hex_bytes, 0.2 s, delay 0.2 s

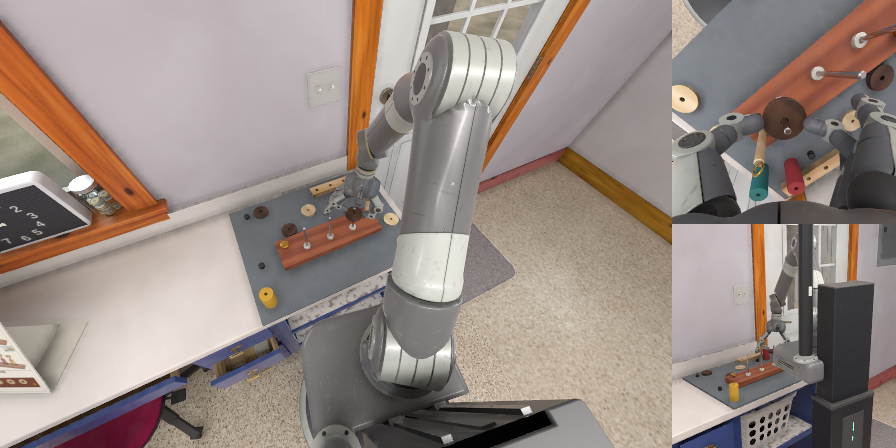R 65 748 561, -13 98 -11, -96 -10 26, 50, tips 0 -38 161, 30 95 176, 0 35 163, -30 95 176. Base. Head -15 56. Camera 1662, 0 82 57, 100 0 0

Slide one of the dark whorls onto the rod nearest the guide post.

7D37E393A800800800C59800800800800800800800800800800800800800800800800800
